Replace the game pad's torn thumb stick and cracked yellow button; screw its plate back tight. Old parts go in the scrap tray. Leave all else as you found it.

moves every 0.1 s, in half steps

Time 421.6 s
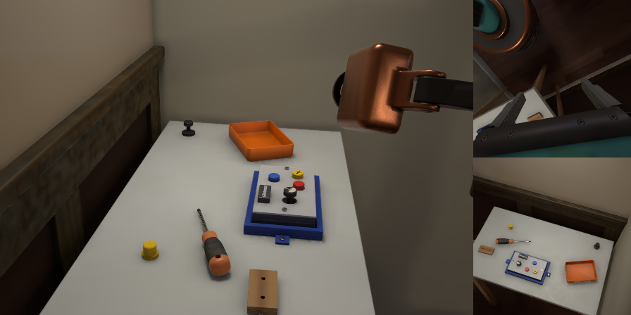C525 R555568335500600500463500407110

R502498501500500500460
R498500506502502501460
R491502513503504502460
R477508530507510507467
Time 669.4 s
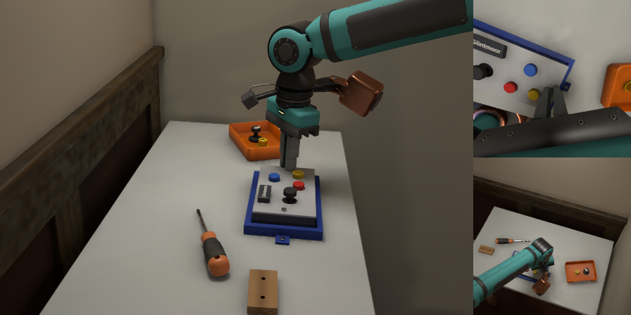C525 R525608476500600500461500592007

R501498498500602500500
R501498498500570500500
hold
hold
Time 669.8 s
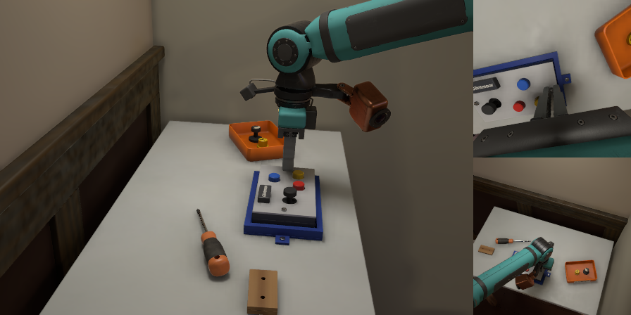C525 R525608476500600500510500600007

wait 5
R501500498
hold
hold
R501500498500502500510
hold
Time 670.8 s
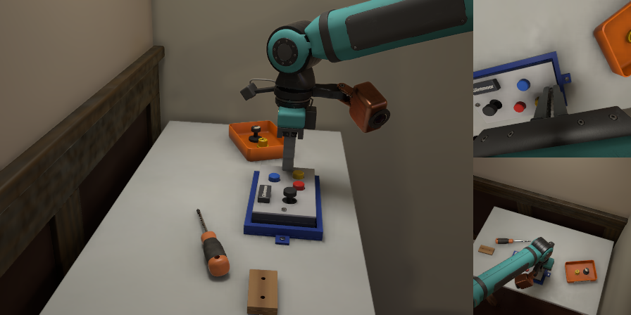C525 R525608476500600500511500599009

hold
hold
R501496498500488500500
R501496498500468500500
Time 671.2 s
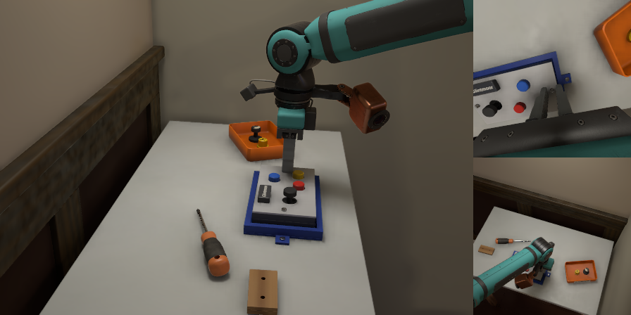C525 R525608476500600500510500599017

R501494498500438500500
R501494498500408500500
R501494498500398500500
R501494498500410500500
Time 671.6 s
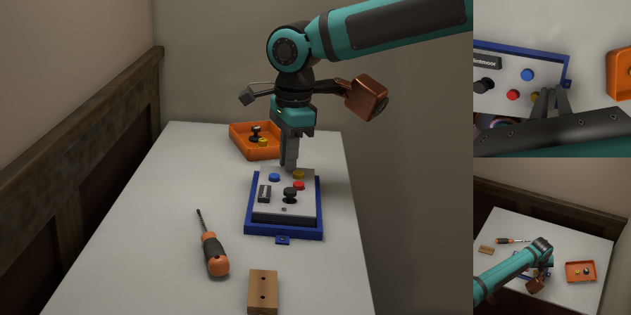C525 R525608476500600500463500593017

R501488498500438500500
R499476497502466501500
R495464487506482499500
R485456466511480498500
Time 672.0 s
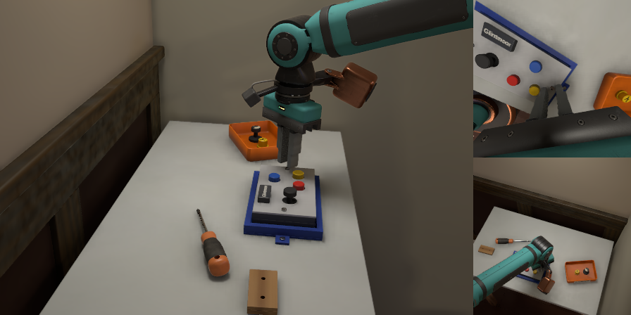C525 R525605475500600501438500578017

R475462444516472494500
R468478430522464493500
R465494426523462491526
R462502424524460492500
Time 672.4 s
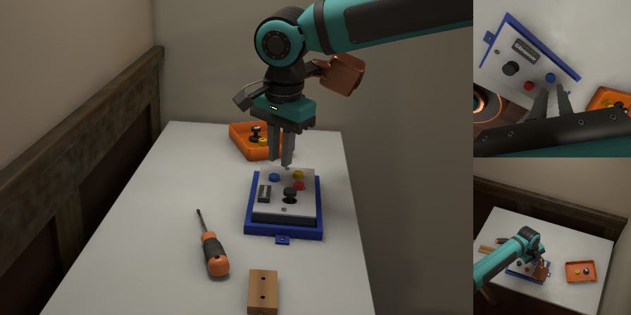C525 R519600465503599513424494565030

R464504425524460492500
R462504424523460494500
R462504424523460494500
R462504424522460493500
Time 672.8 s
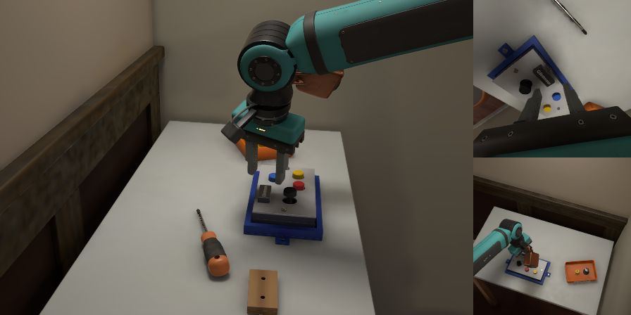C525 R512602451503596528410490543043

R462506424523460491500
R461506425523460491500
R461504425523460494500
R461504425523460494500
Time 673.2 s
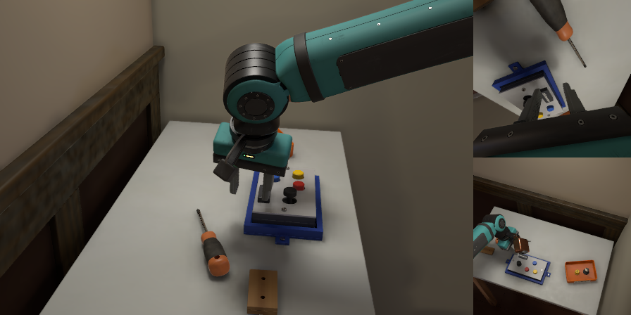C525 R505603438499591542402491518043

R461502425523460494500
R459504424522460493500
R459504424522460493500
R461506425522462493500
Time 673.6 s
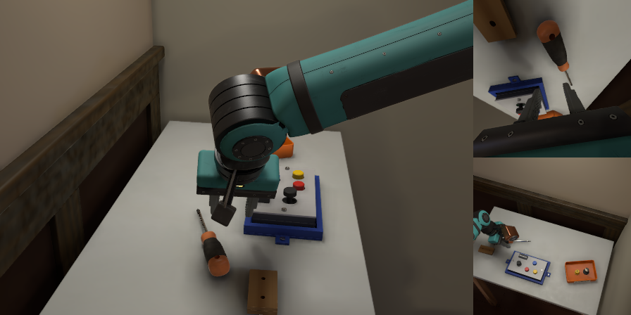C525 R498604425492584553400495492043

R466508436521466495500
R476510453515476496500
R487508472508484498500
hold
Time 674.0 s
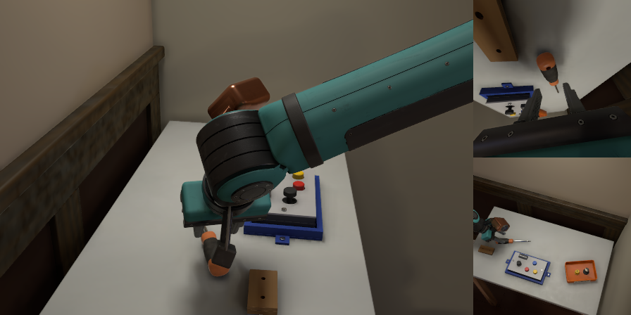C525 R493606415485579560403500476043

hold
R502498501
hold
R502498501
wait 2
R502496504
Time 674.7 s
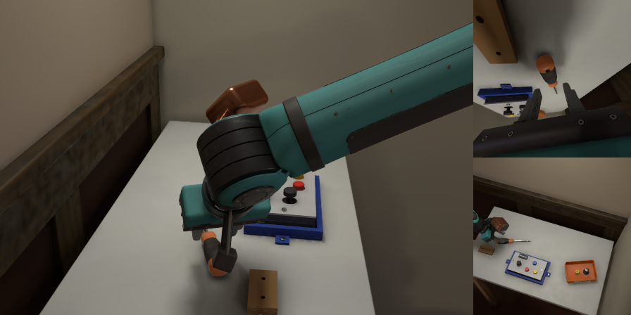C525 R493606415484579560403500474043

R504496505
hold
hold
hold
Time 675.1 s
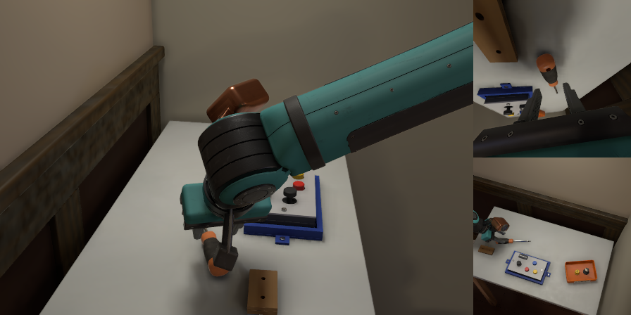C525 R493606415484579560403500474043

R502508501
R503522499
R503540499
R501550498
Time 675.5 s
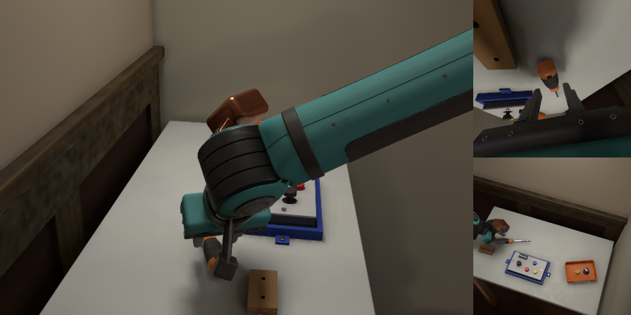C525 R493611415484579560403500474043

R502546501
R502532501
hold
hold
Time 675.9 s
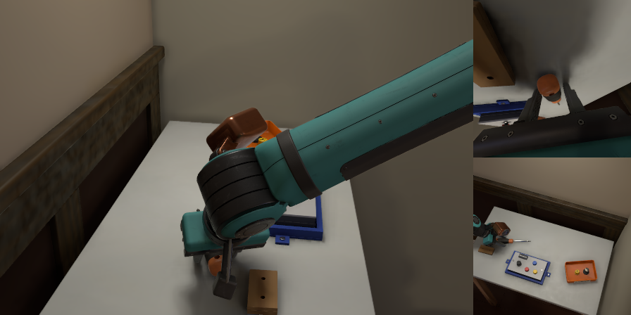C525 R493616415484579560403500474043

hold
R502498501500500500460
R502498501500500500460
R502498501500500500461
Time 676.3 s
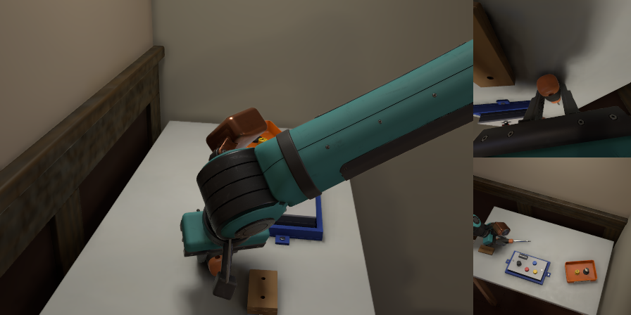C525 R493616415484579560403500474031

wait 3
R504488501497500501500
R507476500493500500500
R515454496482502498500
R523438494470504494500
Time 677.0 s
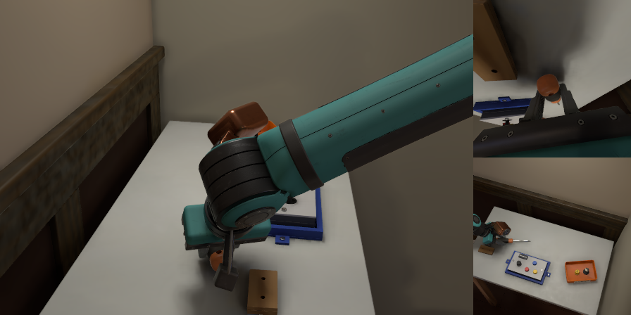C525 R493613415485581556403500474031

R528428495460506495500
R530426498456506494500
R532426502456506494500
R531428504457504493500
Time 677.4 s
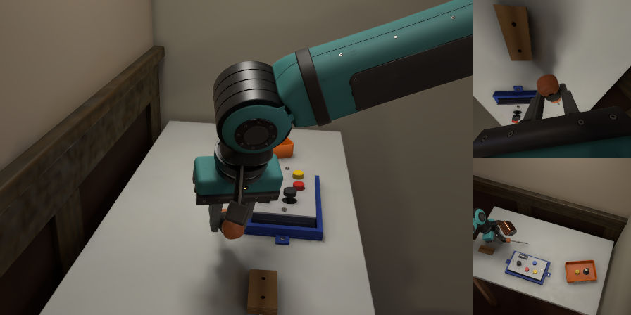C525 R498601414490593535402497478031

R530428508457504493500
R531430511457504493500
R530432516456506494500
R529434517457506495500
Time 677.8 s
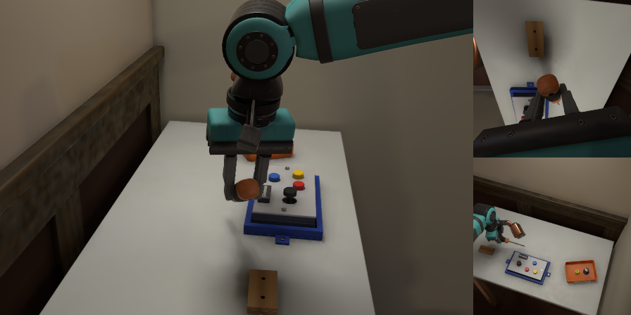C525 R504589416494599509402496482031

R529438522457506493500
R530440523457506493500
R530444527457506493500
R531446528456504494500
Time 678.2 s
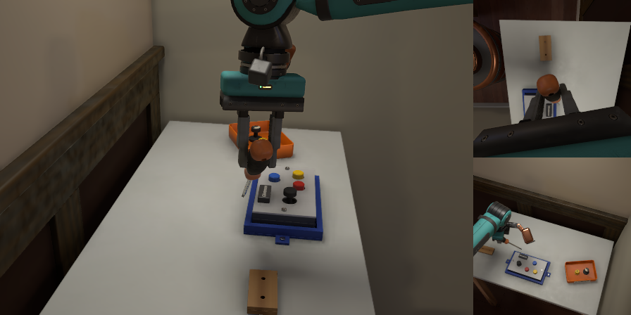C525 R508579419498598482401496487031

R529448532456504494500
R529454532457504493500
R528458533457506493500
R530462535457504493500
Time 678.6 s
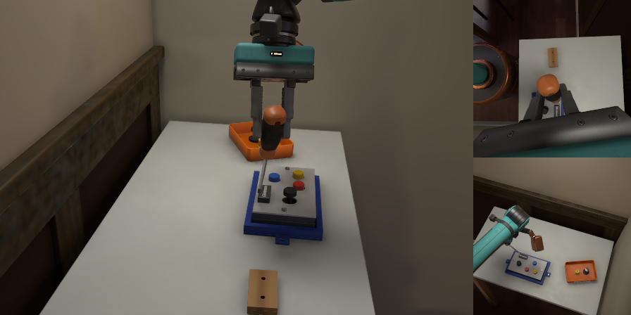C525 R513571425501590457400496491031

R530466537456504494500
R531474540456504494500
R529492539458506494500
R529506536461506493500
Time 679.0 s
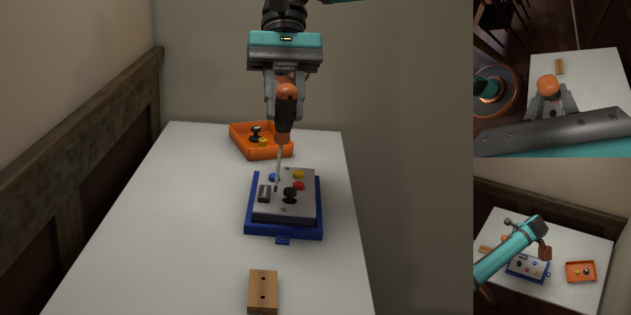C525 R518566432502575434400498495031

R520520523472502495500
R511524512485500497500
R504520501
hold
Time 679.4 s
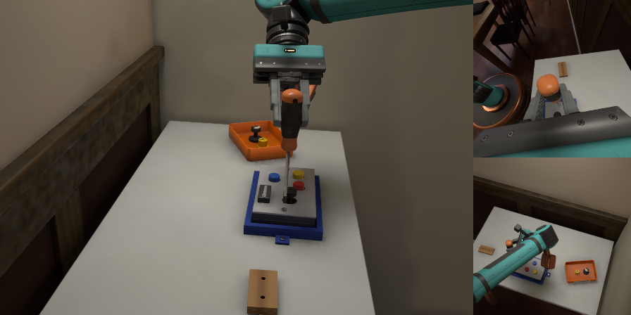C525 R521570435503566425400500496031

hold
hold
hold
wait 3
R501498496
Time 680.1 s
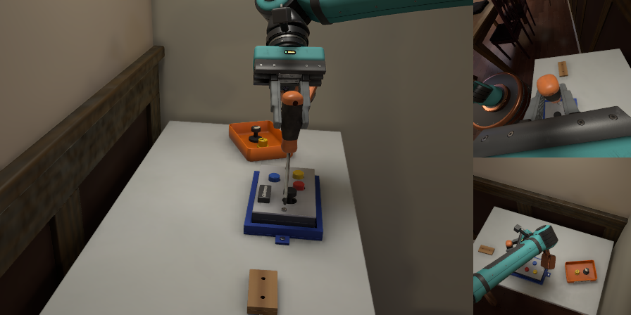C525 R521571435503567426400500496031

hold
hold
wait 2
R501504498
R501508498
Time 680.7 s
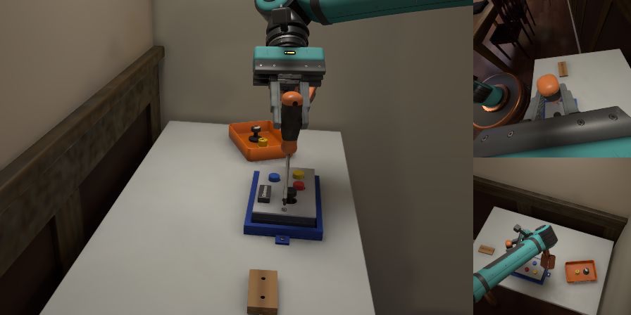C525 R521571435503567426400500496031

R501514498
R501512498
R501508498
hold
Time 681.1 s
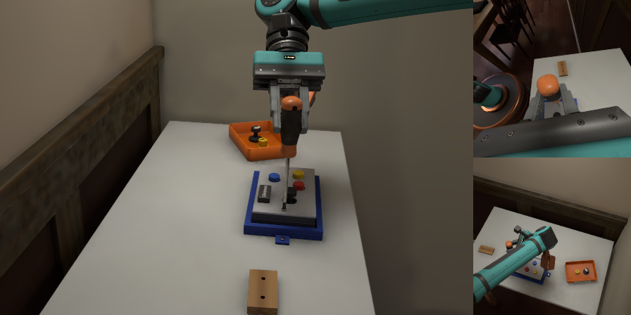C525 R521573435503566425400500496031

hold
R501506498500508500500
R499506497502518501500
R499504497502530501500
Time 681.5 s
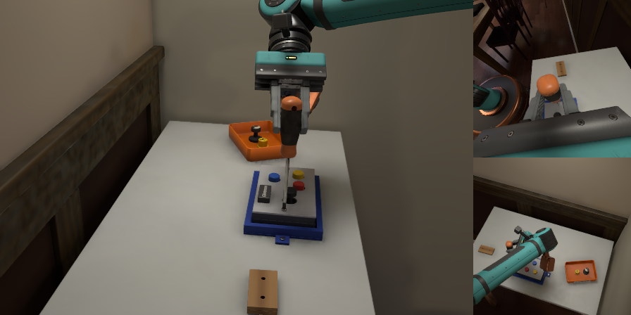C525 R521573435498566425400499502031

R498504499503538499500
R498504499501542498500
R498504499501544498500
R498504499501544498500
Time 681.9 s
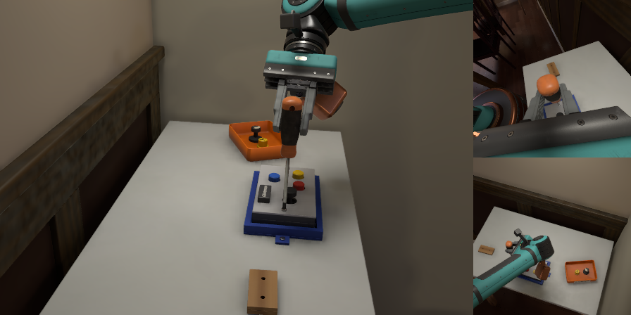C525 R520573435480566428403499526031

R498504499501546498500
R498504499501546498500
R498504499501546498500
R498504499501540498500
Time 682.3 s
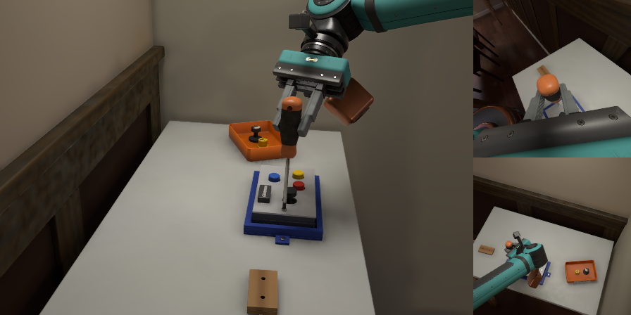C525 R520573435462566435413499549031

R500504500501534498500
R500504500501522498500
hold
hold
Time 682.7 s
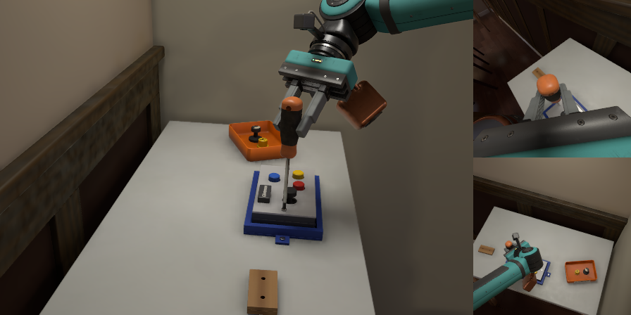C525 R520573435456566439419499558031

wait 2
R501502498501500498500
R501502498501496498500
R501500498501490498500
R501498498501488498500
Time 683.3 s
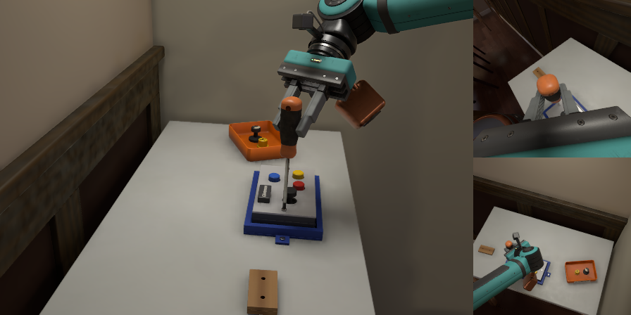C525 R520573435458566438417500556031

R501498498500490500500
R501496498
R503486499
R502472501
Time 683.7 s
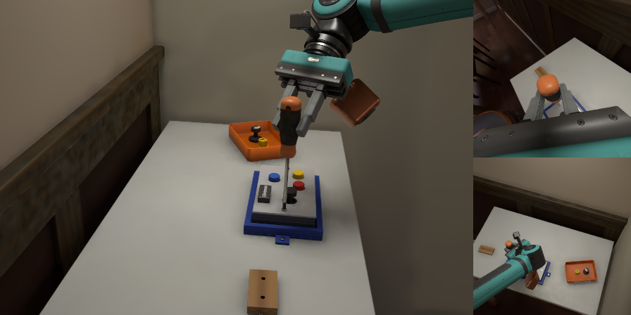C525 R520572435460566436415500553031

R504450515500508500500
R504440534500516500500
R507450561500528500500
R508476580500536500500
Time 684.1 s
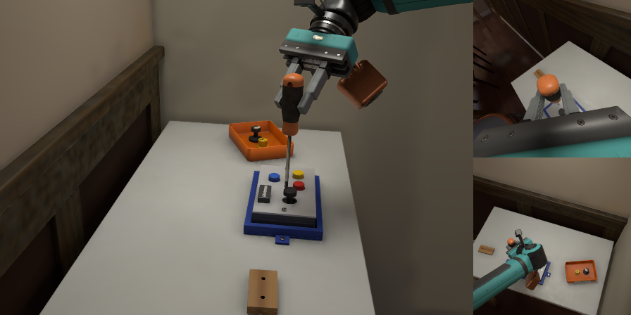C525 R520564440456567440420500559031

R511500594500542500500
R512512597500546500500
R512518597502546501500
R511520594502546501500
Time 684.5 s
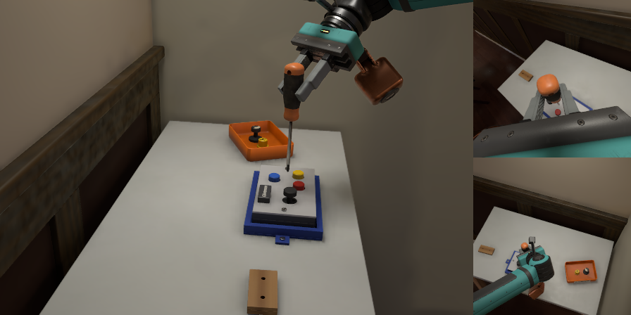C525 R522565457441566453438500578031

R511522592502542501500
R511520584500540500500
R510520564501530498500
R506516541501520498500
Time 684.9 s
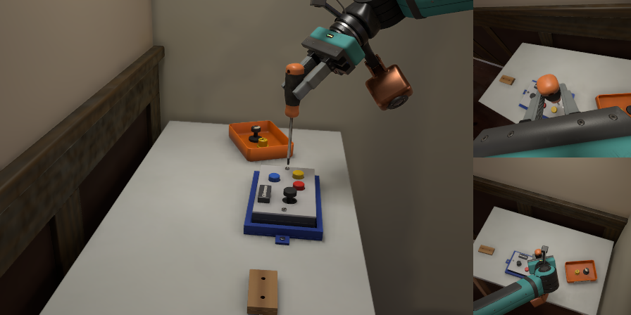C525 R523569473432566468458500591031

R503510517
R501502506502504501500
hold
hold
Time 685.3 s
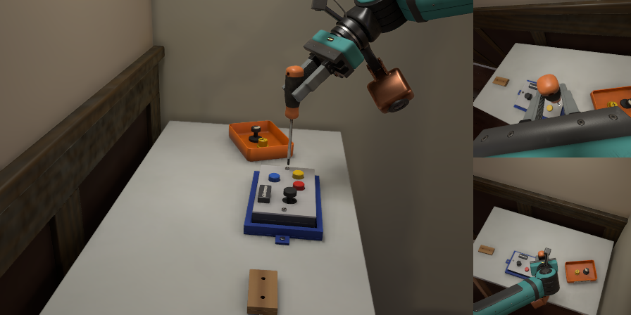C525 R524571475431566472462500593031

hold
R499504497
R498508499
R498512499
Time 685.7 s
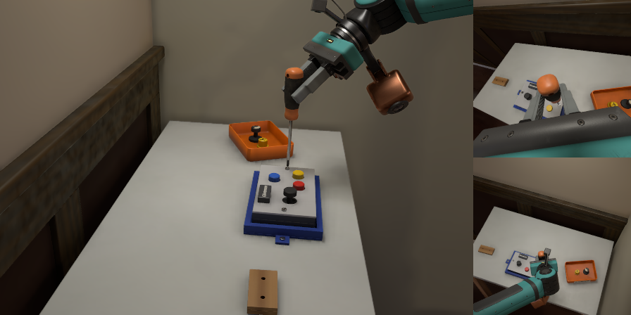C525 R523572475431566472462499592031

R501510498
R502506497
R501504498
hold
hold
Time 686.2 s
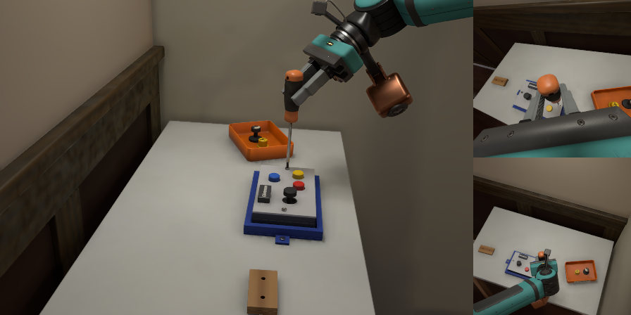C525 R523573475430566472462500592031

R501504498501510498500
R501504498501518498500
R500504500501530498500
R500504500501538498500
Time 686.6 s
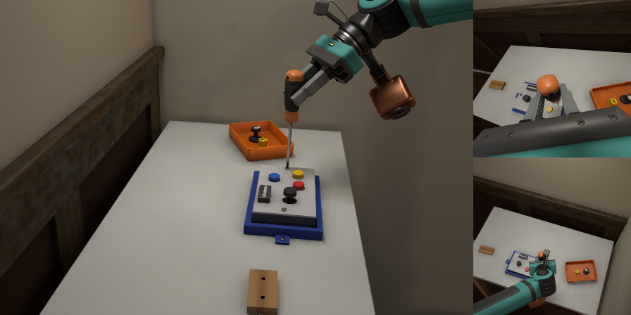C525 R523573475428566478470499596031

R500504500499544497500
R500504500501544498500
R501504503498546499500
R502506501498546499500
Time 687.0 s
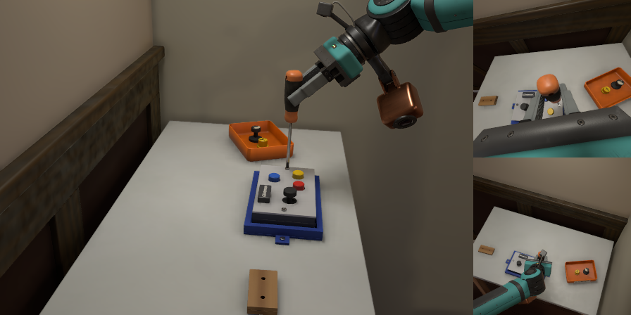C525 R523573475425566497495499600031

R502506501498548499500
R502506501499548497500
R502506501498548496500
R503506502497546498500
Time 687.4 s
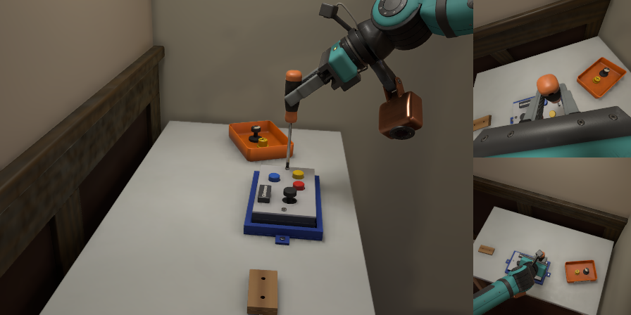C525 R523573476427566518523499597031

R503504502497540501500
R502504501498534499500
R502504501498522499500
hold
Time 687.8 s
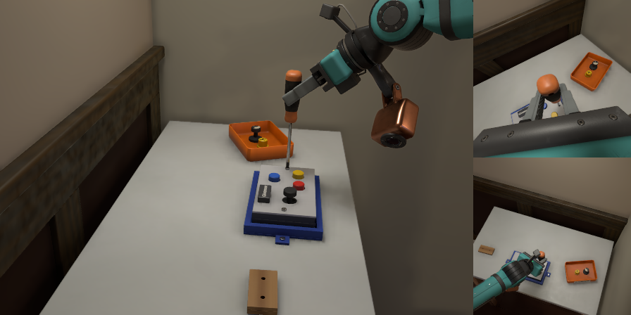C525 R523573476432566532541499591031

R503504499497506501500
hold
hold
R502502501498500499500
